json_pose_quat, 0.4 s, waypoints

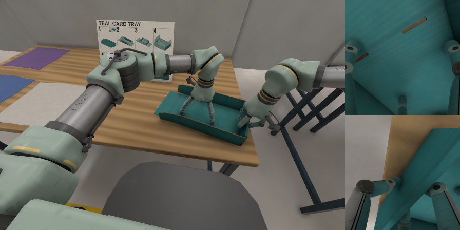R 492 -214 823, 3 9 -100, 24 97 9, 5, tips 0 -11 144, 6 9 142, -5 8 142. L 548 -28 815, 0 0 -100, 97 -26 0, 142, tips 0 82 147, 71 -41 147, -71 -41 147. Base. Head 10 48. Camera 101 14 1274, 65 12 -75, 18 -98 0
{"right": {"position": [0.492, -0.214, 0.823], "rotation": [0.009, 0.122, 0.992, 0.045], "gripper": 0.005, "thumb": [0.000, -0.011, 0.144], "index": [0.006, 0.009, 0.142], "middle": [-0.005, 0.008, 0.142]}, "left": {"position": [0.548, -0.028, 0.815], "rotation": [0.000, -0.794, -0.608, 0.000], "gripper": 0.142, "thumb": [0.000, 0.082, 0.147], "index": [0.071, -0.041, 0.147], "middle": [-0.071, -0.041, 0.147]}, "base": [0.000, 0.000, 0.000], "head": [0.182, 0.844]}

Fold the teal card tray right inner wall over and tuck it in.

{"right": {"position": [0.493, -0.218, 0.817], "rotation": [0.002, 0.124, 0.992, 0.000], "gripper": 0.016, "thumb": [0.000, 0.008, 0.133], "index": [-0.017, -0.010, 0.121], "middle": [0.018, -0.011, 0.120]}, "left": {"position": [0.548, -0.026, 0.803], "rotation": [-0.001, -0.793, -0.609, 0.000], "gripper": 0.133, "thumb": [0.000, 0.079, 0.148], "index": [0.065, -0.037, 0.149], "middle": [-0.063, -0.038, 0.149]}}
